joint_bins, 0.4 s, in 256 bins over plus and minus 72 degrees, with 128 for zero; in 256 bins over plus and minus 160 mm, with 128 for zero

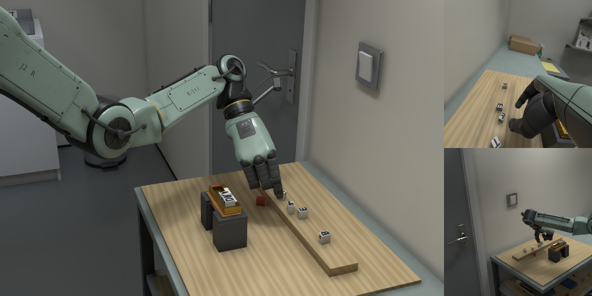R joints -26 37 61 -42 -111 132, 687 117 94, 33 -13 -93, -35 -94 1, 15, tips 19 33 148, 21 80 150, 8 52 90, -13 48 80. Torso joints 694. Base. Camera 151 -805 676, 37 83 -42, 91 -40 1

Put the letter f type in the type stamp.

128 134 113 130 131 145 32 128 128 128 128 128 128 128 128 128 128 128 128 128 128 128 128
